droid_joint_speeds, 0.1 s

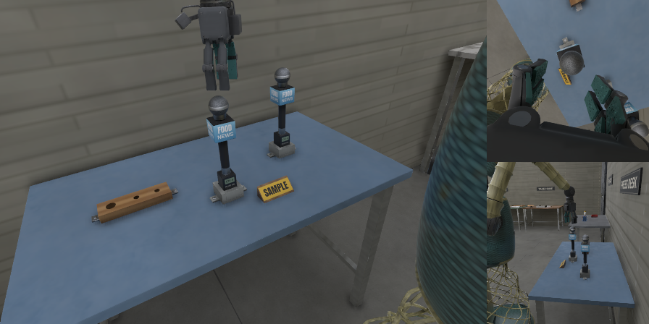R joints 160 -10 18 110 3 -48 168, 645 -4 346, 1 0 -100, 50 -86 1, 74. Torso joints 595. Base. Camera 167 455 526, 58 -62 -53, -75 -66 -6

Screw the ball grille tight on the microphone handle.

[0.34, 0.16, 0.06, 0.25, -0.06, -0.12, -0.14, 0.34, -0.004, 0.000, 0.000, 0.00]
